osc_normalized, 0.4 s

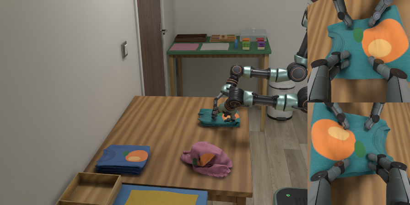R 541 -57 33, 31 58 -76, 93 0 38, 40, tips 0 -29 146, 12 28 146, -12 28 146. L 541 47 33, 31 -57 -76, -93 0 -37, 40, tips 0 29 145, 12 -28 146, -12 -28 146. Base. Camera 470 1731 861, 22 -89 -39, -97 -22 -7

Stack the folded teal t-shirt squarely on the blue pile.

[0.005, 0.000, -0.003, 0.000, 0.000, 0.000, 0.27, 0.000, 0.000, 0.000, 0.000, 0.000, 0.000, 0.000, 0.000, 0.000, 0.005, 0.000, -0.003, 0.000, 0.000, 0.000, 0.25, 0.000, 0.000, 0.000, 0.000, 0.000, 0.000, 0.000, 0.000, 0.000, -0.034, 0.000, 0.000]
